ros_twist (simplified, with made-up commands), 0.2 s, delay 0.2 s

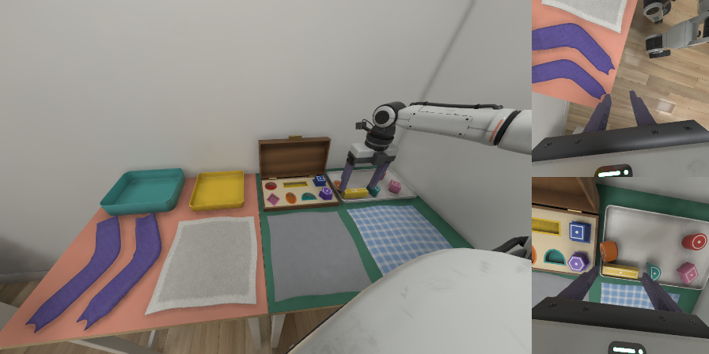R 379 -570 842, 0 0 -100, -42 -91 0, 102. L 400 300 934, 0 0 -100, -100 0 0, 44. Base. Head -31 39. Camera 143 -44 1274, 66 -40 -64, -51 -86 0

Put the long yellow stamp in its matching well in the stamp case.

right_twist: {linear: {x: -0.002, y: 0.001, z: -0.050}, angular: {x: 0.00, y: 0.00, z: 0.00}}
right_gripper: {position: 0.102}
left_twist: {linear: {x: 0.000, y: 0.000, z: 0.000}, angular: {x: 0.00, y: 0.00, z: 0.00}}
left_gripper: {position: 0.044}
cmd_vel: {linear: {x: 0.000, y: 0.000}, angular: {z: 0.00}}
head: {pan: 0.00, tilt: 0.00}
